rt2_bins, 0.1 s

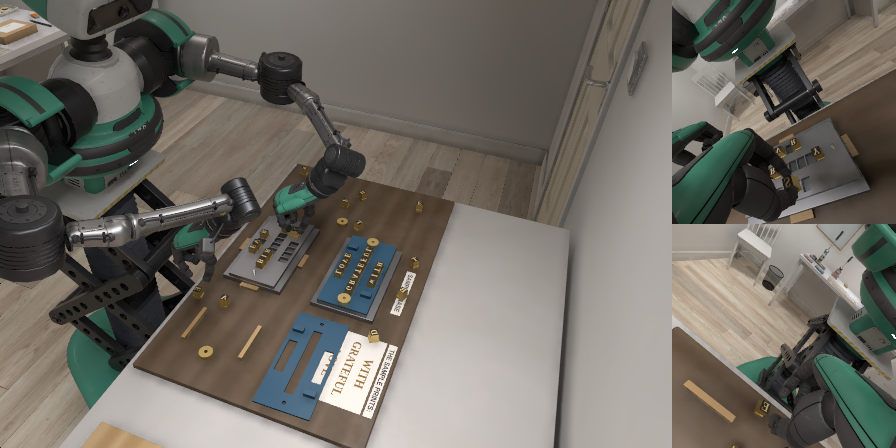R 354 -173 71, 0 1 -100, -100 -8 0, 11, tips 15 28 124, 15 66 125, 6 43 74, -10 40 66, -22 39 59. L 479 15 86, 0 0 -100, 98 18 0, 3, tips 15 -33 124, 16 -58 125, 7 -45 63, -10 -43 56, -22 -42 51. Base. Camera 859 -797 832, -26 73 -63, 93 36 3

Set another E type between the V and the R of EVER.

0 128 127 128 128 129 129 225 128 128 128 128 128 128 128 128 128 128 128 128 128 128 128 127 126 123 127 128 120 255 128 128 128 128 128 128 128 128 128 128 128 128 128 128 128 128 128 128
